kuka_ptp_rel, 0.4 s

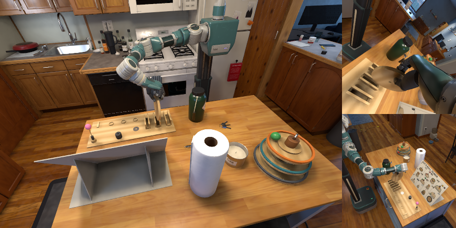R joints 62 79 -58 66 123 -102 -106, 430 -483 205, 5 6 -100, -10 99 6, 7, tips 15 35 124, 23 57 125, 6 57 125, -10 43 56, -22 41 51. Torso joints 816. Base. Camera 1121 -534 667, -76 14 -64, 21 98 -4

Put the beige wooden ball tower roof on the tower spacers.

PTP_REL {A1 7.71, A2 -12.53, A3 -4.64, A4 4.11, A5 -13.38, A6 -0.08, A7 8.00}
GRIP(0.0)
